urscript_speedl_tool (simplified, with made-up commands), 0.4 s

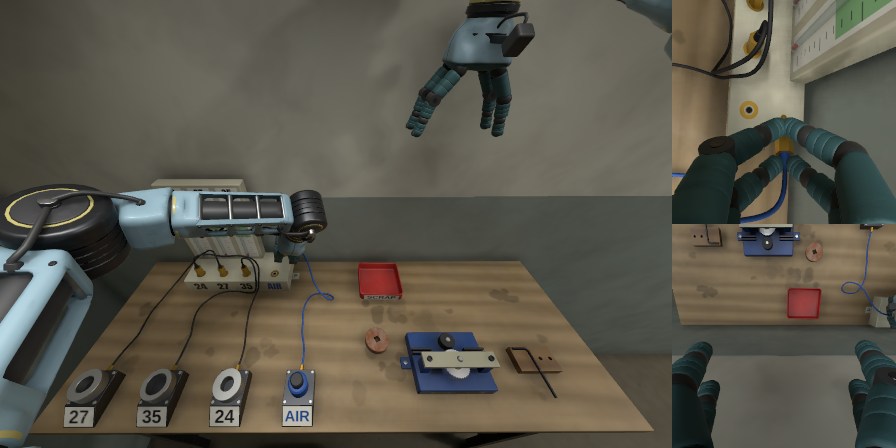R 199 122 395, 0 100 0, -100 0 -1, 112, tips 19 -66 131, 19 66 131, -19 66 131, -19 -66 131. L -140 450 407, -39 85 34, -4 -39 92, 0, tips 19 5 130, 19 -5 130, -19 -8 131, -19 9 131. Base. Camera 579, 0 66 75, 100 0 0

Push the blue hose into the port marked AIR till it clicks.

right: speedl(in_tool([0.000, 0.000, 0.000, 0.00, 0.00, 0.00]), a=5)
right: rq_move(0)
right: set_thumb([0.000, 0.000, 0.000])
right: set_index([0.000, 0.000, 0.000])
right: set_middle([0.000, 0.000, 0.000])
right: set_ring([0.000, 0.000, 0.000])
left: speedl(in_tool([0.006, -0.010, -0.018, 0.07, -0.25, -0.54]), a=5)
left: rq_move(255)
left: set_thumb([0.000, 0.000, 0.000])
left: set_index([0.000, 0.000, 0.000])
left: set_middle([0.000, 0.000, 0.000])
left: set_ring([0.000, 0.000, 0.000])
set_base([0.000, 0.000, 0.000])
